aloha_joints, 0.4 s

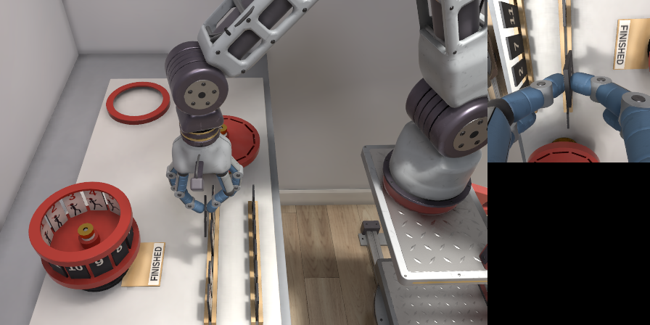R joints -15 17 117 0 46 15, 730 117 203, 1 0 -100, 100 -1 1, 1, tips 18 -8 146, 18 9 146, -18 41 147, -18 -41 146. Torso joints 411. Base. Camera 677 619 807, -2 -70 -72, -100 3 0
[-0.254, 0.296, 2.036, 0.001, 0.804, 0.267, 0.01, 0.018, -0.008, 0.146, 0.018, 0.009, 0.146, -0.018, 0.041, 0.147, -0.018, -0.041, 0.146, 0.411, 0.000, 0.000, 0.000]

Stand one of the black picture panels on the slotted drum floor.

[-0.069, 0.266, 1.977, 0.000, 0.896, 0.068, 0.00, 0.018, -0.006, 0.145, 0.018, 0.003, 0.144, -0.018, 0.041, 0.147, -0.018, -0.041, 0.147, 0.411, 0.000, 0.000, 0.000]
